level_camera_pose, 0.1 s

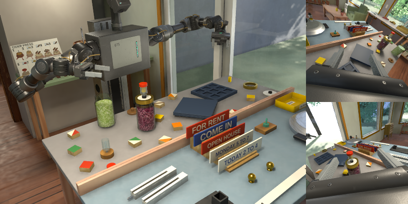R -255 413 1273, 98 11 -17, -16 -8 -98, 110. L 374 439 1703, -19 36 -91, -98 -10 17, 72. Base. Camera 737, -3 41 91, 100 6 0
R436603568598511483484492402110 L594610676481536409402490517072 B500500500

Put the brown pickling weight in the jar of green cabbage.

L597617682494541409401488501072
